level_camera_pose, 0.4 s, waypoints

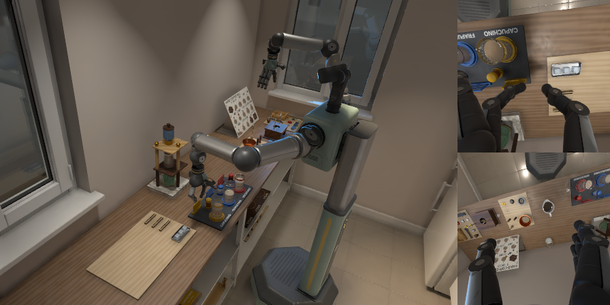R 297 636 1894, 1 100 0, -60 1 -80, 126, tips 0 -75 145, 23 74 147, 0 74 147, -23 74 147. L -59 1022 1248, 5 100 -3, -60 0 -80, 26, tips 0 23 145, 23 -103 129, 0 -21 146, -23 -102 129. Base. Camera 1198, 5 52 85, 100 -9 0
R574659723501600500440501420126t500500500i500500500m500500500r500500500 L485755562505600497440500420026t500500500i500500500m500500500r500500500 B500500500

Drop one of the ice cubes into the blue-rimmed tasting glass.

R575659724500600500440500420126 L486755563505600497440500420026 B483533565
